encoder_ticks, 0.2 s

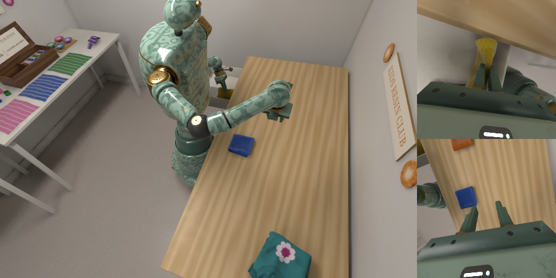R joints 94 40 -74 79 -115 111 100, 549 -195 1155, 3 34 -94, 100 -8 1, 40. L joints -44 -3 31 124 71 -79 -10, 154 325 779, 39 -26 -88, -1 -96 28, 9. Torso joints 388. Base. Camera 562 -883 1894, -27 54 -80, 94 34 -8
3122,2499,1209,2951,735,3313,3181,40,1546,2019,2398,3454,2851,1144,1934,9,388,0,0,2048

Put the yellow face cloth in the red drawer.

3122,2499,1209,2951,735,3313,3181,40,1558,2057,2411,3406,2904,1146,1922,5,388,0,0,2048
